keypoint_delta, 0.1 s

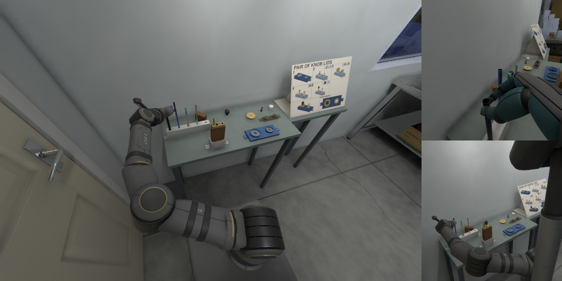R -216 493 589, -36 68 64, 88 0 48, 0, tips 12 31 104, 13 51 105, 5 37 57. Camera 1450, 0 77 64, 100 0 0

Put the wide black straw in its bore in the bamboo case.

R500500500496500498504500502t500508497i501493497m499497498
